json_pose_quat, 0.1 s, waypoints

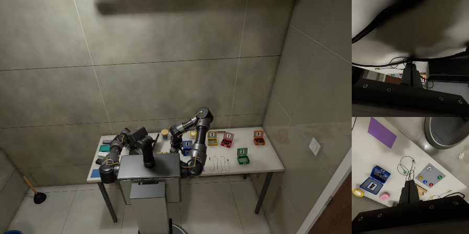R 429 -154 984, 20 3 -98, -75 65 -13, 1. L 611 177 824, -33 -59 -73, 81 -57 9, 2. Base. Camera -799 -166 2318, 79 0 -61, -3 -100 -4
{"right": {"position": [0.429, -0.154, 0.984], "rotation": [0.097, -0.416, 0.904, -0.027], "gripper": 0.001}, "left": {"position": [0.611, 0.177, 0.824], "rotation": [0.205, 0.834, 0.414, -0.302], "gripper": 0.002}, "base": [0.000, 0.000, 0.000]}

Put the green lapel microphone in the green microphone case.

{"right": {"position": [0.455, -0.135, 0.947], "rotation": [0.070, -0.309, 0.948, -0.008], "gripper": 0.000}, "left": {"position": [0.612, 0.178, 0.823], "rotation": [0.205, 0.835, 0.414, -0.299], "gripper": 0.004}}
